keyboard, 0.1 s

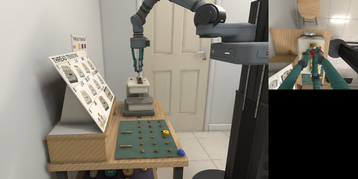R 26 173 1109, 0 100 0, 70 0 72, 24. Base. Camera 413, -1 26 96, 100 2 0

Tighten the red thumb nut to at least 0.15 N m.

> q12 z15
